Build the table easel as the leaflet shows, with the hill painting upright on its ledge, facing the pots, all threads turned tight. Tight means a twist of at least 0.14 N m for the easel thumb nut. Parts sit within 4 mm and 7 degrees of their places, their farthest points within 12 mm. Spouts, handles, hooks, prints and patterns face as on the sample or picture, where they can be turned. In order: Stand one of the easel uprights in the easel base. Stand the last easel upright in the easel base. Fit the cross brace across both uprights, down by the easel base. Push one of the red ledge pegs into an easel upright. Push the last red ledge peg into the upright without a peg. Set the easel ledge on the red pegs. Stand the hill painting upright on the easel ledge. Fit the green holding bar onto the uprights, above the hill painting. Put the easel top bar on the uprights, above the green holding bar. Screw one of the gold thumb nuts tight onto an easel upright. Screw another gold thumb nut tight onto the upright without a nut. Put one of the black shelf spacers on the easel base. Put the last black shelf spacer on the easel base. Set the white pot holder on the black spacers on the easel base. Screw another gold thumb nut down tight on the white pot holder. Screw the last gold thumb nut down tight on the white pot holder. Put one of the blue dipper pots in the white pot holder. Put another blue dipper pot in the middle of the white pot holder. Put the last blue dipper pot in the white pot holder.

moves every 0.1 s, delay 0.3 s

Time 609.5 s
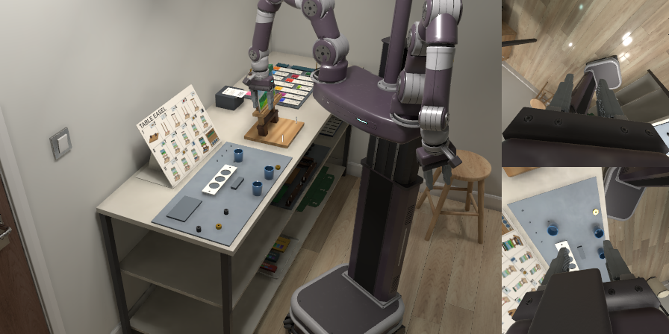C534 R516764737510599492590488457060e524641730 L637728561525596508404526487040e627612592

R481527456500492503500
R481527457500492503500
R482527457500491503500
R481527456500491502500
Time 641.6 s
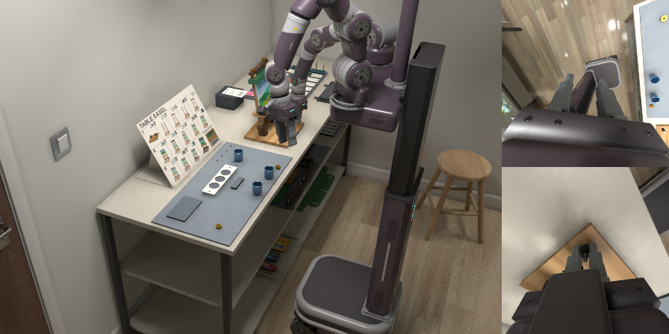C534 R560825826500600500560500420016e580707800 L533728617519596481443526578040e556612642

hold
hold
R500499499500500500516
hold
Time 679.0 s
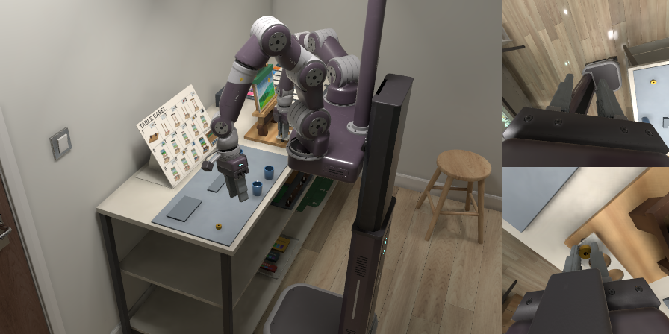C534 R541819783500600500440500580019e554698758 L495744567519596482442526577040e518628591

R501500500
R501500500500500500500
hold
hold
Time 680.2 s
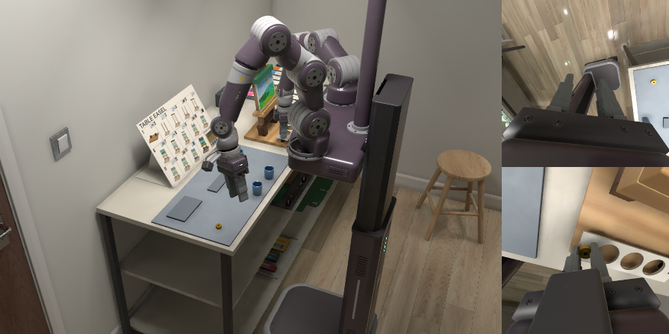C534 R541819783500600500508500600019e554698758 L495744567519596482442526577040e518628591

R501500501500528500500
R501500501500521500500
R501500501500519500500
R502500501500518500500
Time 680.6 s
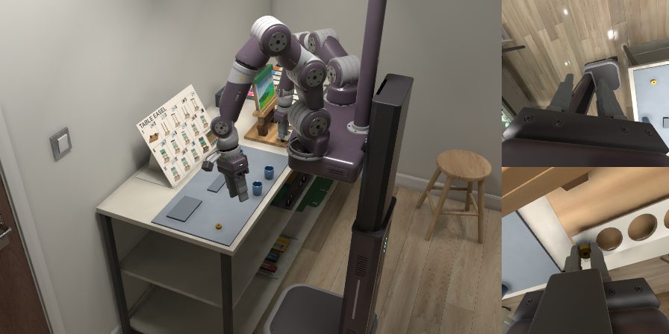C534 R541819783500600500564501577019e554698758 L495744567519596482442526577040e518628591

R502500501500521500500
R502500501500534500500
R502500501500548500500
R502500502500554500500
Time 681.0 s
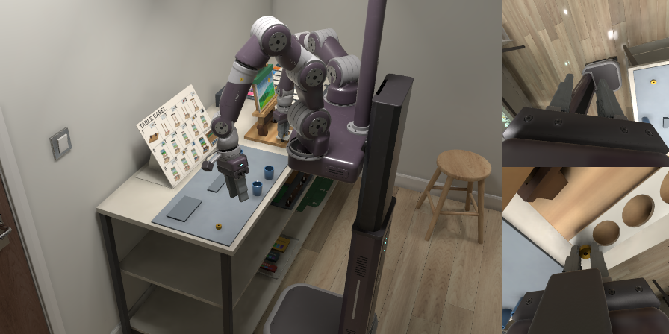C534 R541819783500600500583500556019e554698758 L495744567519596482442526577040e518628591

R502500502499555501500
R502500502500555501500
R502500502500556500500
R502500502500557500500
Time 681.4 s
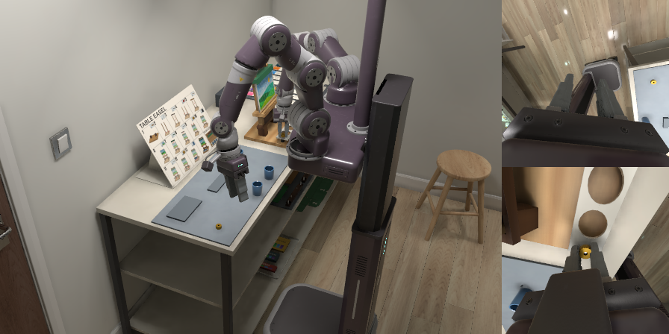C534 R541819783500600500599500485019e554698758 L495744567519596482442526577040e518628591

R502500501500556500500
R502500501500556500500
R502500501500553500500
R503500501500541500500
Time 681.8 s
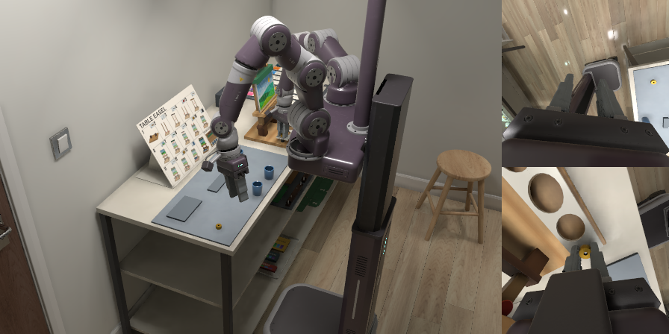C534 R541819783500600500556500417019e554698758 L495744567519596482442526577040e518628591

R503500501500527500500
R503500501500520500500
R503500501500519500500
R503500501500519500500
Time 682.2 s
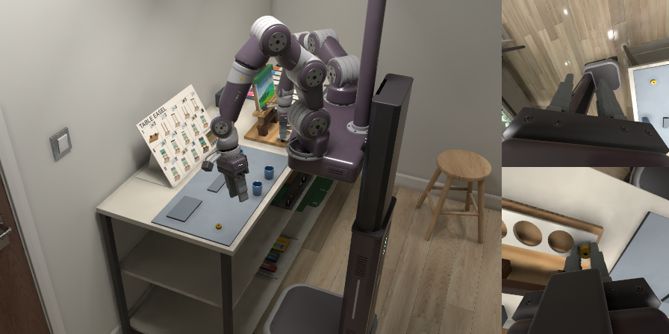C534 R541819783500600500499500400019e554698758 L495744567519596482442526577040e518628591

R503500501500521500500
R503500501500534500500
R502500501499544500500
R502500500499533500500
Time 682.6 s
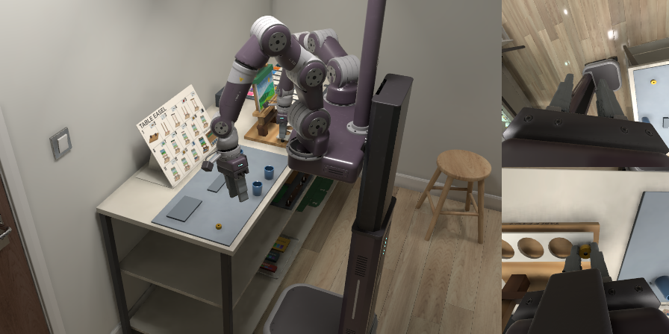C534 R541819783499600500471500404019e554698758 L495744567519596482442526577040e518628591

R502500500500515500500
hold
hold
R501499500
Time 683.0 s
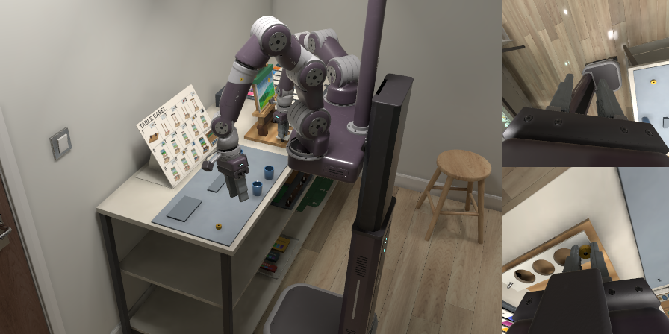C534 R541820783499600500433499426019e554698758 L495744567519596482442526577040e518628591

hold
hold
hold
hold
hold
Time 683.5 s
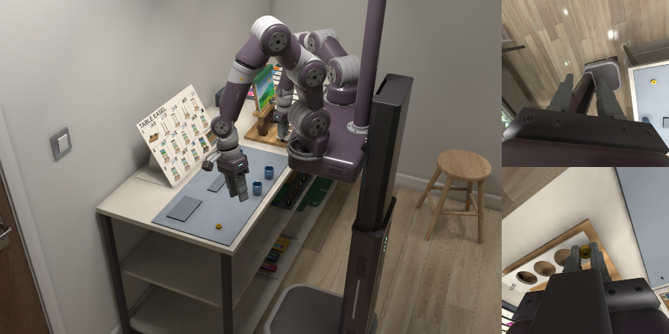C534 R541820783499600500432499427019e554698758 L495744567519596481442526577040e518628591

hold
hold
R501499499500500500512
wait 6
R501499500500487500500
R501500501501466500500
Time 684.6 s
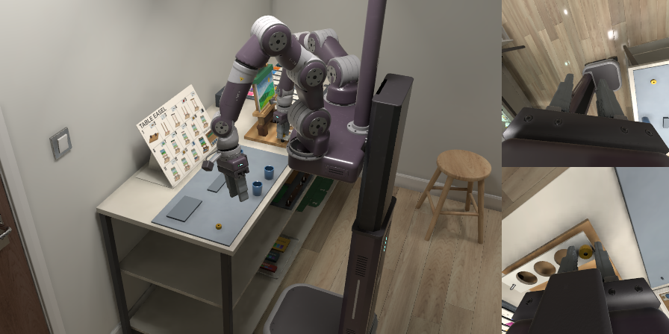C534 R541820783499600500432499427031e554698758 L495744567519596481442526577040e518628591

R501500500501452500500
R501500499500448500500
R501499500500447500500
R501499500501447500500
